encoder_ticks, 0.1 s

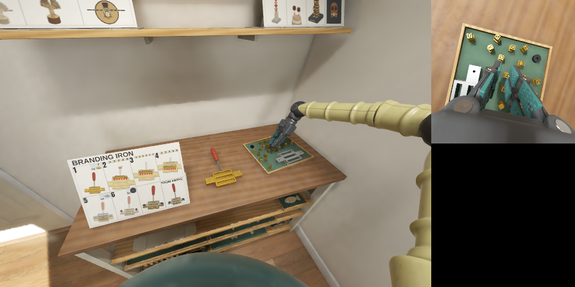R joints 111 42 48 77 -41 -70 -97, 844 -307 98, -16 38 -91, 92 38 0, 19. Torso joints 655. Base. Camera 135 5 664, 77 6 -64, 7 -100 0
3311,2526,2596,2921,1578,1257,942,19,655,0,0,2048

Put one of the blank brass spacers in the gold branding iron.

3254,2512,2625,2774,1633,1176,842,19,656,0,0,2048
